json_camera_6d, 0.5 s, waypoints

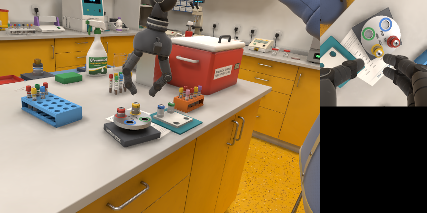R -51 -55 815, -22 90 36, -97 -16 -19, 37, tips 0 -30 176, 15 28 177, -15 31 178. Base. Camera 380, 10 -93 -36
{"arm": {"position": [-0.051, -0.055, 0.815], "rotation": [0.110, 0.395, -0.912, -0.968, -0.165, -0.188], "gripper": 0.037, "thumb": [0.000, -0.030, 0.176], "index": [0.015, 0.028, 0.177], "middle": [-0.015, 0.031, 0.178]}, "base": [0.000, 0.000, 0.000]}

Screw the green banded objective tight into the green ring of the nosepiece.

{"arm": {"position": [-0.021, -0.068, 0.849], "rotation": [0.767, 0.552, -0.327, -0.477, 0.150, -0.866], "gripper": 0.039, "thumb": [0.000, -0.032, 0.177], "index": [0.015, 0.030, 0.178], "middle": [-0.015, 0.032, 0.178]}, "base": [0.000, 0.000, 0.001]}
